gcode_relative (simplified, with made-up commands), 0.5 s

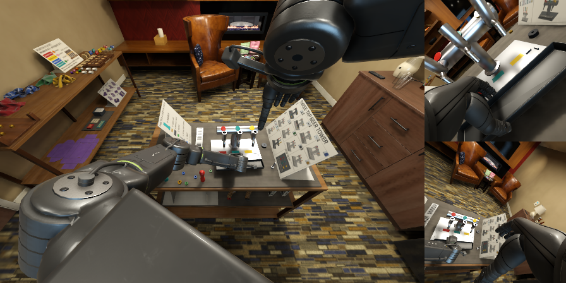R 408 56 569, 0 0 -100, 100 0 0, 81, tips 13 -10 103, 18 89 104, 3 90 105, -11 90 102, -24 88 86. L 553 134 58, 0 0 -100, -85 -52 0, 51, tips 14 -7 105, 18 -70 106, 3 -70 105, -11 -70 102, -23 -67 92. Base. Camera 121 38 775, 56 32 -77, 49 -87 0

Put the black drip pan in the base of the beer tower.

T2 G91 G1 X34.9 Y24.2 Z2.5 A1.3 B-1.0 C0.0 S35.8
T2 M100 (thumb) -1.4 -0.4 0.2
